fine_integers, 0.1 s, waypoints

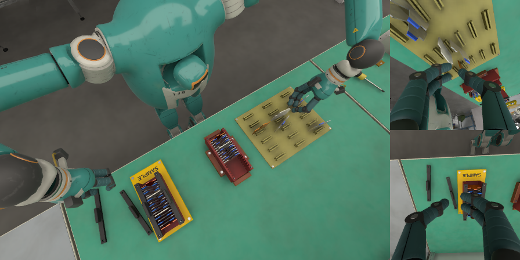R 341 -389 236, 0 0 -100, 0 100 0, 21, tips 0 -20 145, 12 18 147, -12 18 147. L 420 297 127, -6 -36 -93, 79 -59 17, 12, tips 0 15 146, 12 -14 146, -12 -14 146. Base. Camera 501 -175 713, -32 17 -93, 53 85 -3
34119,-38898,23602,-24,-31388,-13,2127,0,-1999,14541,1152,1838,14673,-1151,1838,14673,42002,29750,12709,25395,12345,-3077,1180,0,1485,14563,1152,-1412,14638,-1151,-1398,14645,0,0,0

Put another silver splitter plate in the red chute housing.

34151,-38874,23563,-14,-31431,9,2156,0,-1991,14496,1151,1897,14625,-1152,1898,14625,41769,32570,12653,23110,15092,-4615,1126,0,1383,14475,1151,-1422,14634,-1151,-1362,14641,-84,-5,-4
